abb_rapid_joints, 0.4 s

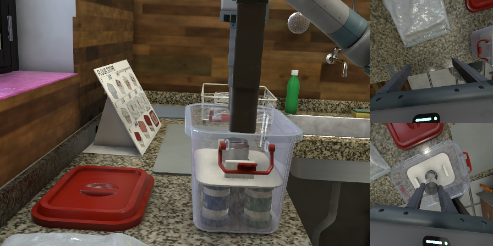R joints 126 -4 -99 84 -53 84 -72, 487 155 292, 0 0 -100, -41 -91 0, 41. L joints 148 71 -125 95 -72 109 -159, 480 556 310, 0 0 -100, 0 -100 0, 128. Torso joints 629. Base. Camera 485 1005 392, 13 -96 -23, -99 -14 4
T_ROB_R: MoveAbsJ [125.7,-3.7,-98.7,84.4,-53.4,84.0,-72.4], vmax, fine, tool0;
T_ROB_R: g_MoveTo 41.4;
T_ROB_L: MoveAbsJ [147.7,71.5,-124.8,94.9,-71.7,109.2,-158.8], vmax, fine, tool0;
T_ROB_L: g_MoveTo 128.0;
Set_torso [628.8];
Set_base [0.0,0.0,0.0];

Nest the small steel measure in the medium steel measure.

T_ROB_R: MoveAbsJ [122.0,-4.0,-101.8,89.2,-57.2,78.3,-69.4], vmax, fine, tool0;
T_ROB_R: g_MoveTo 31.6;
T_ROB_L: MoveAbsJ [147.8,71.5,-124.7,94.9,-71.7,109.3,-158.8], vmax, fine, tool0;
Set_base [0.0,0.2,0.0];
